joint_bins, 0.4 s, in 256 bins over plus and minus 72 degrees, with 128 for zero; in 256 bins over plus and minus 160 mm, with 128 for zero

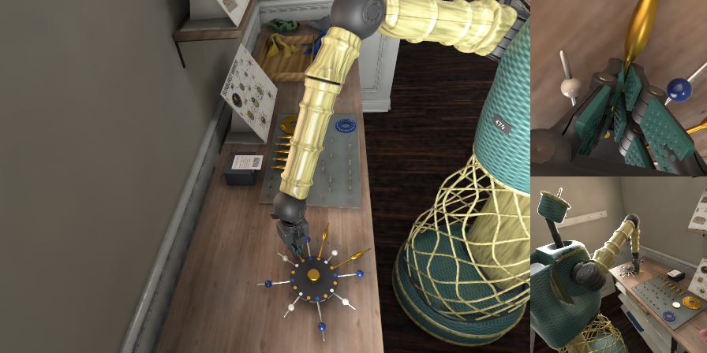R joints 114 -6 22 86 -33 -35 118, 785 32 40, 0 0 -100, -97 -25 0, 4. Torso joints 720. Camera 869 554 966, -4 -68 -73, -97 20 -13

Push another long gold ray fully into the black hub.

128 127 128 128 128 128 129 0 128
